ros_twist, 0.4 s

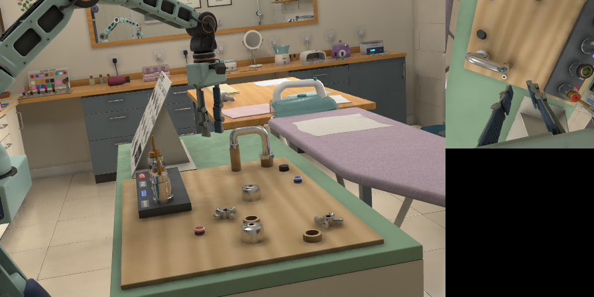R 580 272 137, 0 0 -100, -82 -57 0, 38. Base. Camera 365 -1171 436, 16 96 -24, 98 -19 -10

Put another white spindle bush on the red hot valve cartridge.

twist: {linear: {x: 0.114, y: 0.040, z: -0.147}, angular: {x: 0.00, y: 0.00, z: -0.31}}
gripper: {position: 0.038}
cmd_vel: {linear: {x: 0.000, y: 0.000}, angular: {z: 0.000}}
